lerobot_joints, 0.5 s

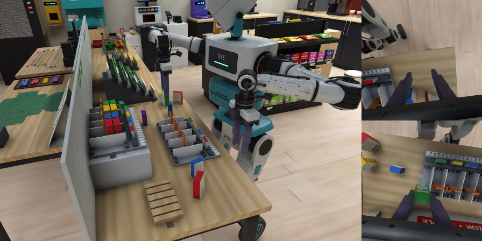R joints 108 53 -94 126 -76 93 88, 351 -196 201, 1 -1 -100, 25 97 -1, 43. L joints 97 82 -88 130 95 -96 -146, 328 341 163, 1 1 -100, 24 97 1, 54. Torso joints 397. Base. Camera 912 887 706, -45 -75 -49, -85 53 -3
{"right_j1.pos": 107.8, "right_j2.pos": 52.5, "right_j3.pos": -93.6, "right_j4.pos": 125.8, "right_j5.pos": -75.6, "right_j6.pos": 92.6, "right_j7.pos": 87.7, "right_grip.pos": 33, "left_j1.pos": 96.7, "left_j2.pos": 82.4, "left_j3.pos": -88.4, "left_j4.pos": 129.6, "left_j5.pos": 95.4, "left_j6.pos": -95.7, "left_j7.pos": -146.3, "left_grip.pos": 42, "t1.pos": 397.2, "forward.pos": 0.0, "left.pos": 0.0, "turn_left.pos": 0.0}

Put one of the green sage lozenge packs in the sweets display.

{"right_j1.pos": 106.0, "right_j2.pos": 38.7, "right_j3.pos": -92.8, "right_j4.pos": 123.4, "right_j5.pos": -75.5, "right_j6.pos": 89.1, "right_j7.pos": 98.3, "right_grip.pos": 31, "left_j1.pos": 96.7, "left_j2.pos": 82.5, "left_j3.pos": -88.4, "left_j4.pos": 129.6, "left_j5.pos": 95.4, "left_j6.pos": -95.6, "left_j7.pos": -146.4, "left_grip.pos": 42, "t1.pos": 397.2, "forward.pos": -0.2, "left.pos": 0.0, "turn_left.pos": 0.0}
